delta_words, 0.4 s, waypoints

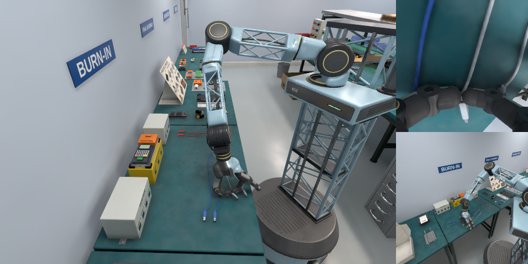R 134 750 654, 21 95 -23, 95 -15 27, 0, tips 0 -14 157, 30 112 167, 0 10 160, -30 112 167. Base. Camera 756, -1 55 84, 100 2 0

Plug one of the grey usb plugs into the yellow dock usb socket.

R left 7 down 3 near 11 tipaway 4 tipleft 2 open 1t500501500i500499501m500496498r500499501 B500500500
